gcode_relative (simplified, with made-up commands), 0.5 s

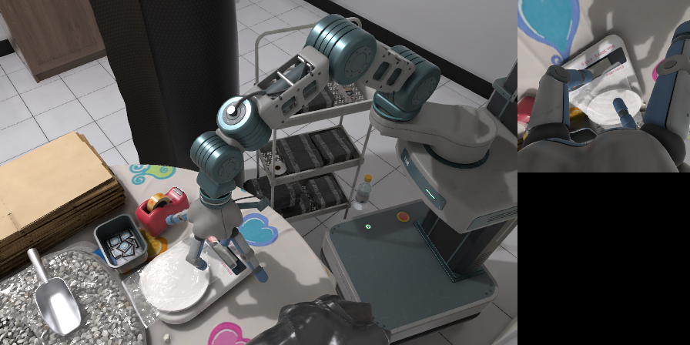R 696 83 65, 14 11 -98, 77 62 18, 58, tips 0 -38 158, 124 0 138, 0 39 157, -124 0 138. Camera 726 522 824, -19 -62 -76, -96 29 -1

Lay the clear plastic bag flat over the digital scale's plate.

G91 G1 X-15.2 Y-6.4 Z-0.5 A-0.2 B0.0 C0.1 S57.7
